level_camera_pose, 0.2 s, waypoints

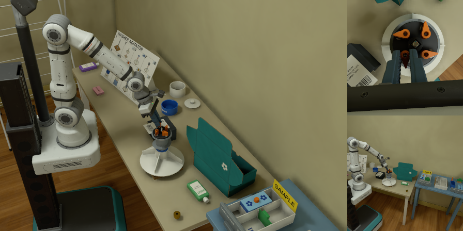R -58 1164 1405, 40 91 -9, -24 1 -97, 13. Base. Camera 1409, 1 62 78, 100 -1 0
R485791601540591491476501403013 B500500500

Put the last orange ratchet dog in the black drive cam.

R486793601540591491476501403007
